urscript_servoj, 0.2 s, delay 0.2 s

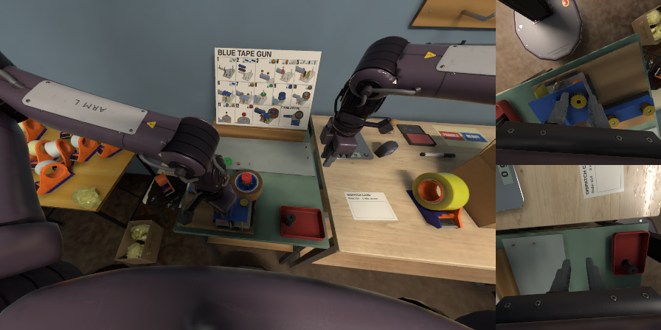R joints 128 39 -125 104 -74 25 60, 483 -207 1033, 0 -1 -100, -100 0 0, 25. L joints 114 36 -111 137 -71 8 160, 314 112 962, 0 0 -100, 48 88 0, 31. Torso joints 735. Base. Head 6 53. Camera 130 7 1438, 60 6 -80, 10 -100 0
servoj([2.2305, 0.6776, -2.1866, 1.8226, -1.2865, 0.4354, 1.0492]) # right
rq_move(198) # right
servoj([1.9946, 0.6251, -1.9446, 2.3830, -1.2464, 0.1446, 2.7886]) # left
rq_move(184) # left
set_torso([0.735])
set_base([0.000, 0.000, 0.0000])
set_head([0.0990, 0.9181])

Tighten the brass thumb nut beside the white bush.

servoj([1.9844, 0.6267, -1.9360, 2.3794, -1.2552, 0.1438, 2.8867]) # left
rq_move(221) # left
set_base([0.000, 0.000, 0.0005])
set_head([0.1009, 0.9182])
